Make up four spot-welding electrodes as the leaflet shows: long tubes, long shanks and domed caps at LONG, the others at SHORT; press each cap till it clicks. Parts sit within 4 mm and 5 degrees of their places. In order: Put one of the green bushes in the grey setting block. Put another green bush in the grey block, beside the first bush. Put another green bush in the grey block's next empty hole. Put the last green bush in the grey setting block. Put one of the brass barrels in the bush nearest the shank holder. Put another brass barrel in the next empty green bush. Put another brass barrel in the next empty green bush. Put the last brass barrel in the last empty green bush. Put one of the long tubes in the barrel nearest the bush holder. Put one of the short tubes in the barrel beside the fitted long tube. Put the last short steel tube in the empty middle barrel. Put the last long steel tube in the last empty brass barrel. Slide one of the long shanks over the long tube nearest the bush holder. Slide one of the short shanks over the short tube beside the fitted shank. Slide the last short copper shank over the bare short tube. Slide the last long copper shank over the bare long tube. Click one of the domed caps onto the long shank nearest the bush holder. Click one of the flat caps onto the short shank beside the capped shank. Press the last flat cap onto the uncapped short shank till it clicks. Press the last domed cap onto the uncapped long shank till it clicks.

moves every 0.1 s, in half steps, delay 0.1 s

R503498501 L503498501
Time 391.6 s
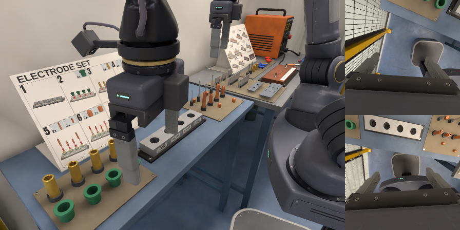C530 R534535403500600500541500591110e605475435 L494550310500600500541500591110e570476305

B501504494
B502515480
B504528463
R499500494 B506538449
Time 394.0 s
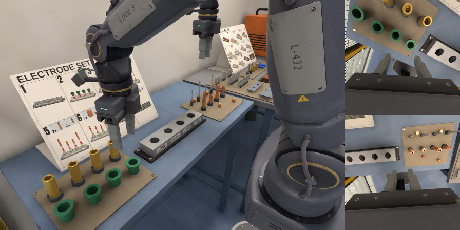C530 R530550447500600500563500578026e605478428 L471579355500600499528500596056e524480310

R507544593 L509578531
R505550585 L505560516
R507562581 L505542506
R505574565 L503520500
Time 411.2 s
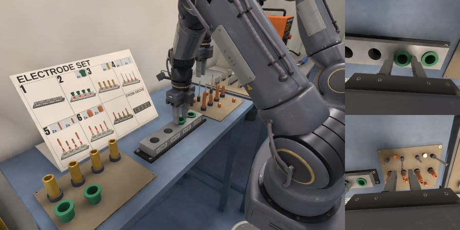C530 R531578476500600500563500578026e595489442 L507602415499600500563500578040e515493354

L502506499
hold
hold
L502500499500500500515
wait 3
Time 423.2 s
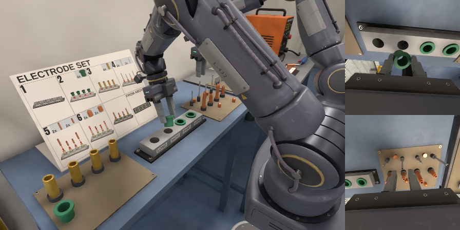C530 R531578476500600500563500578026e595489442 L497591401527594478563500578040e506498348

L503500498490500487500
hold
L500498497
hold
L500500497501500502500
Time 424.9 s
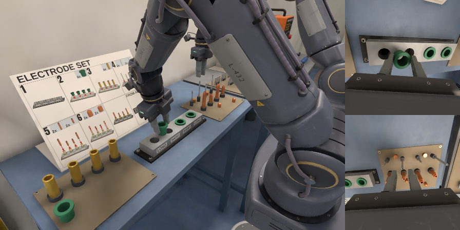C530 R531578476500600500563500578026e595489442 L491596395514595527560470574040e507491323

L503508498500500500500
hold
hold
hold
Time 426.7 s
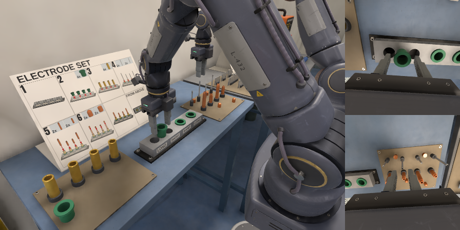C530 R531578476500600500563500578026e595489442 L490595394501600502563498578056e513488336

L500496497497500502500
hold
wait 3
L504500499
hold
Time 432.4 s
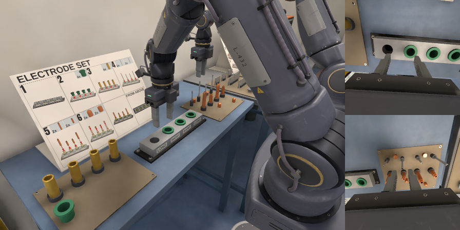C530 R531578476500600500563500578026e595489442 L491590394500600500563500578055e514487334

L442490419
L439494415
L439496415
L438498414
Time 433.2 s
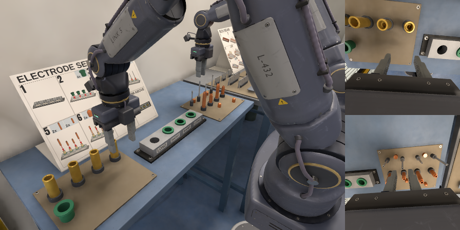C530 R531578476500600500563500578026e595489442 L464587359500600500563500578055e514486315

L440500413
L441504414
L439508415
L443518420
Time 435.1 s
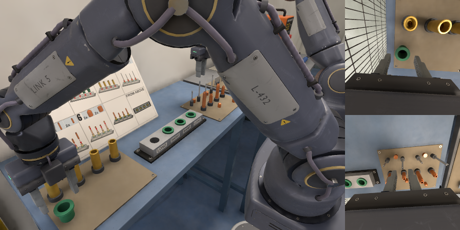C530 R531578476500600500563500578026e595489442 L439596324500600500563500578055e503496306

L503526500
L503532500
L503526500
L504514499
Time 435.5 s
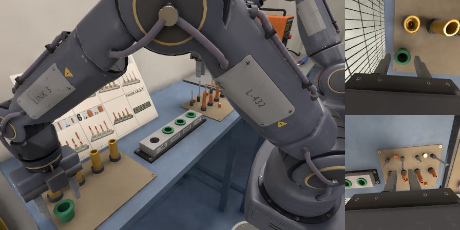C530 R531578476500600500563500578026e595489442 L439602324500600500563500578055e501498306

hold
hold
L503498500500500500472
hold
hold
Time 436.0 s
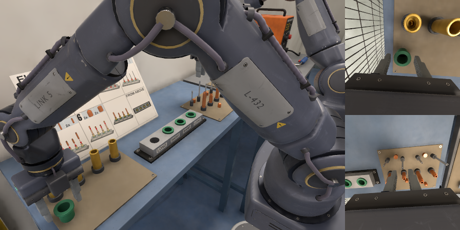C530 R531578476500600500563500578026e595489442 L439603324500600500563500578054e500499307

hold
hold
hold
L500494500
L501478502
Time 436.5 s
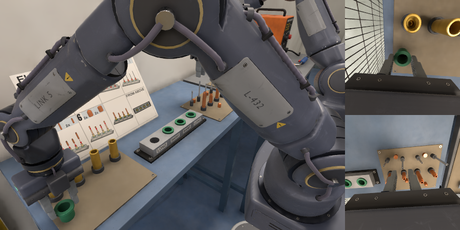C530 R531578476500600500563500578026e595489442 L439603324500600500563500578040e500499307

L506460505
L519446521
L532440541
L544450557
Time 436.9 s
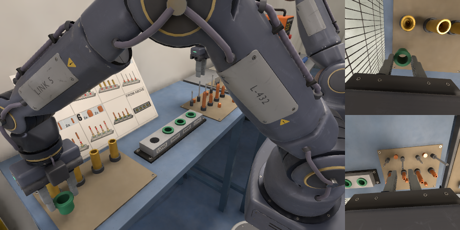C530 R531578476500600500563500578026e595489442 L441594327500600500563500578040e506493307

L552466566
L557476577
L563482585
L566486585
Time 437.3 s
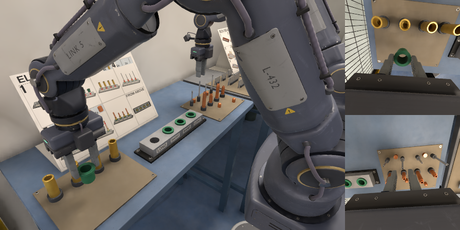C530 R531578476500600500563500578026e595489442 L453587343500600500563500578040e512487311

L565488587
L563488585
L565490587
L566492588
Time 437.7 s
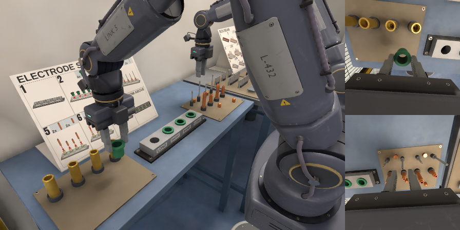C530 R531578476500600500563500578026e595489442 L465585360500600500563500578040e515485315

L566496588
L565506584
L560516577
L542524554
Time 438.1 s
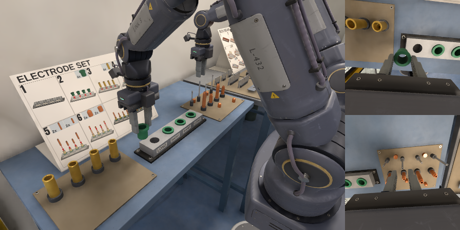C530 R531578476500600500563500578026e595489442 L479585379500600500563500578040e516484324

L525530532
L510520510
Le492506499
L502498499
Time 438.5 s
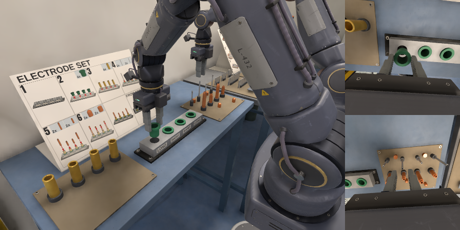C530 R531578476500600500563500578026e595489442 L485590388500600500563500578040e514486330

hold
L500500500
L500510497
L500520497
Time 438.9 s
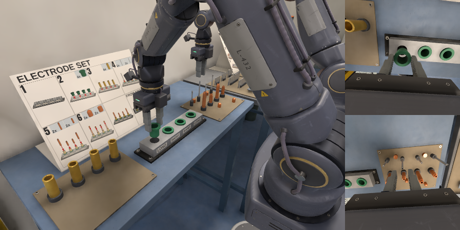C530 R531578476500600500563500578026e595489442 L485591388500600500563500578040e513487330

L500522497
L500518497
L502514499
L502516499
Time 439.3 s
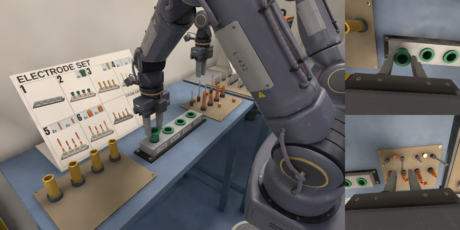C530 R531578476500600500563500578026e595489442 L485595387500600500563500578040e511488332

L502522499
L502524499
L502522499
L502520499
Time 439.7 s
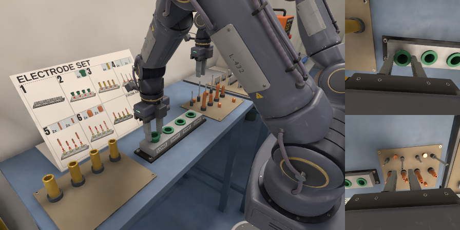C530 R531578476500600500563500578026e595489442 L485600387500600500563500578040e509490334

L502512499
hold
hold
hold
hold
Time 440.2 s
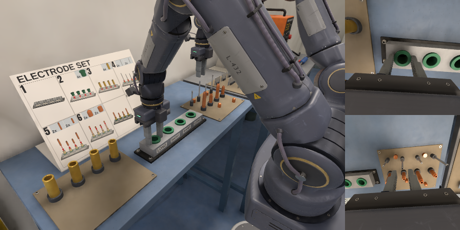C530 R531578476500600500563500578026e595489442 L485603387500600500563500578040e509491335

hold
L500500497
hold
hold
L500498497500500500516
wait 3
L502496499
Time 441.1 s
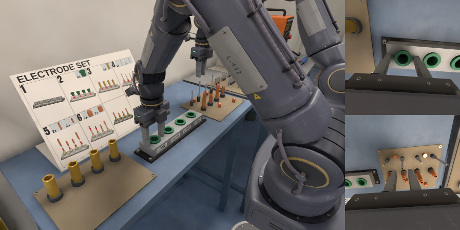C530 R531578476500600500563500578026e595489442 L485603387500600500563500578056e509491334

L503478500
L499458498500500500486
L480444490
L457438480
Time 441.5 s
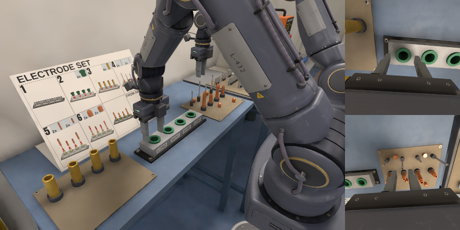C530 R531578476500600500563500578026e595489442 L483595386500600500563500578056e511488331

L433444469
L415460459
L404474455
L410486459
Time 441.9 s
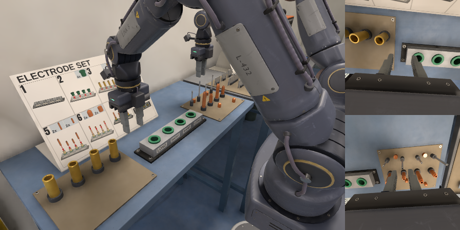C530 R531578476500600500563500578026e595489442 L468586380500600500563499578042e511488326

L431504467
L462518481
L485514491
hold
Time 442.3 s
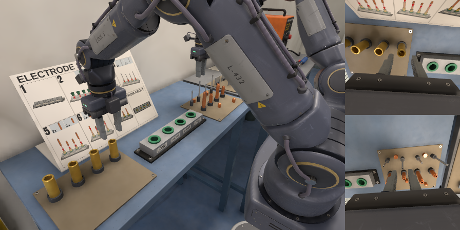C530 R531578476500600500563500578026e595489442 L455588374501600500563499578042e505493325

hold
hold
hold
hold
L503512500
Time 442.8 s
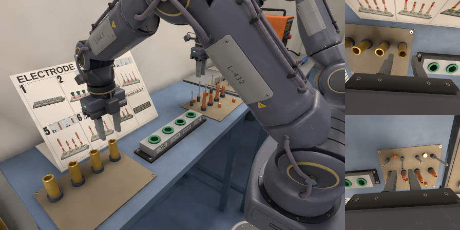C530 R531578476500600500563500578026e595489442 L454588374500600500563500578042e505493325

L503524500
L502534499
L502538499
L502536499
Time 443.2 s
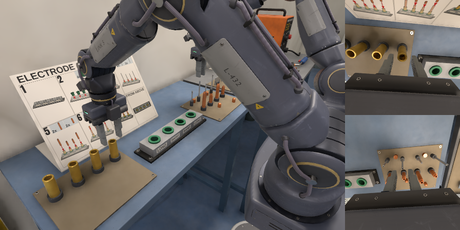C530 R531578476500600500563500578026e595489442 L454595374500600500563500578042e503495327

L502528499
L502514499
hold
hold
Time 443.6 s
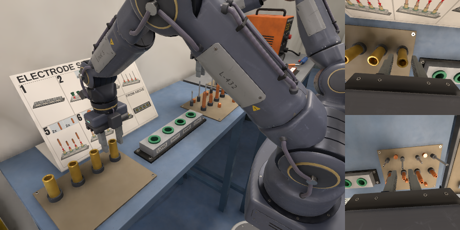C530 R531578476500600500563500578026e595489442 L454599374500600500563500578042e501497328

L502498499500500500469
hold
hold
L503498500
hold
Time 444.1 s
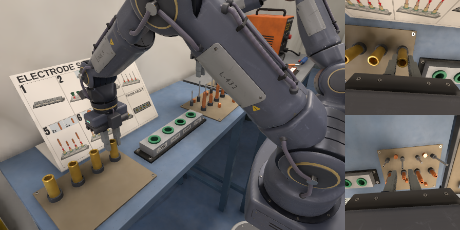C530 R531578476500600500563500578026e595489442 L454599374500600500563500578024e501497328

hold
L503494500
L503480500
L503458500
L512438509
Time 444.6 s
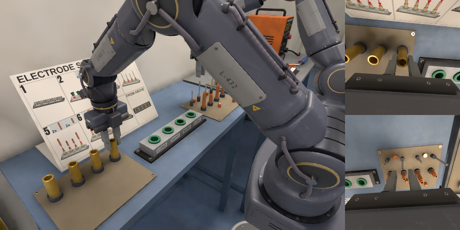C530 R531578476500600500563500578026e595489442 L455596374501600500563500578024e503495327

L525426519
L540438532
L557456547
L570472557
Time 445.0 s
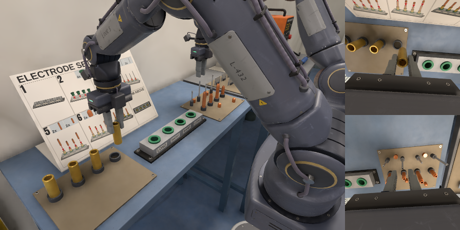C530 R531578476500600500563500578026e595489442 L459584378500600500563500578024e508491326

L577478564e516490521
L581484569
L580490567
L581490569
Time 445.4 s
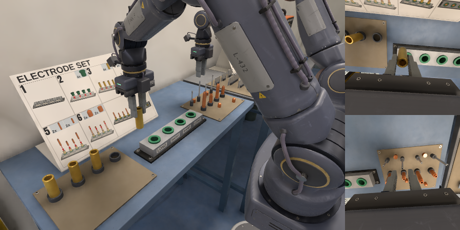C530 R531578476500600500563500578026e595489442 L475579392500600500563500578024e512488331

L580490567
L583492567
L583492567
L581494569
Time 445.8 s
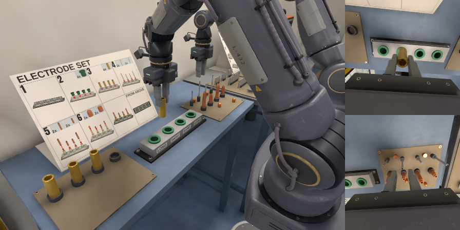C530 R531578476500600500563500578026e595489442 L496578409500600500563500578024e517487342

L579498565
L579510565
L571520559
L552528541
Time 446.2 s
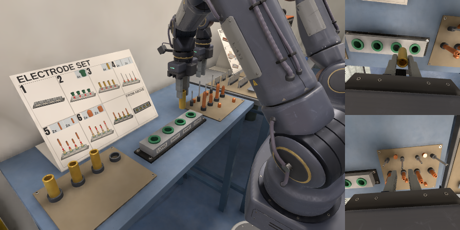C530 R531578476500600500563500578026e595489442 L513579424500600500563500578024e522489355

L525530519
L508518504
hold
hold
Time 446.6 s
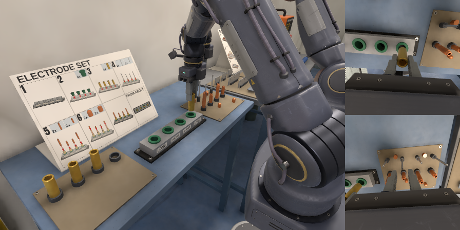C530 R531578476500600500563500578026e595489442 L518585429500600500563500578024e523491358

hold
hold
L500498497
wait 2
L499510496
L499520496
L499520496
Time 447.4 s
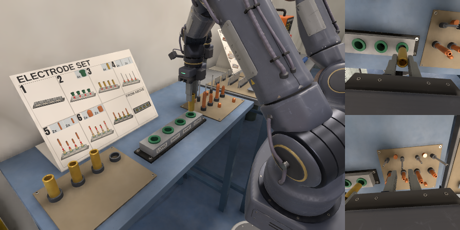C530 R531578476500600500563500578026e595489442 L518586428500600500563500578024e522491358

L500516497
L500516497
L502520499
L500524497e490514510
